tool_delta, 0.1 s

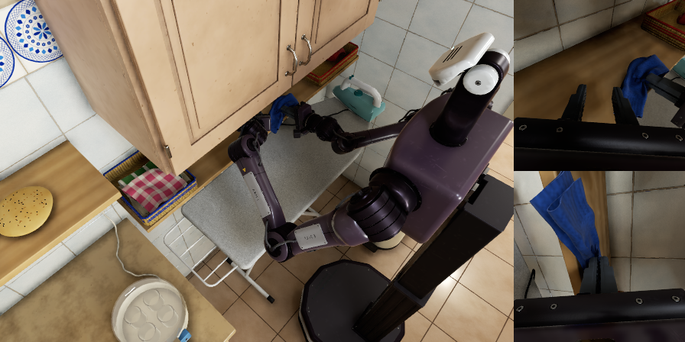R 92 984 995, -67 23 71, -16 -97 17, 3. L -26 919 905, -2 50 87, 100 0 2, 35. Base. Camera 2140, -1 81 58, 100 2 0

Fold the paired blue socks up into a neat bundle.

R500507500508500500497 L500500500 B500500500
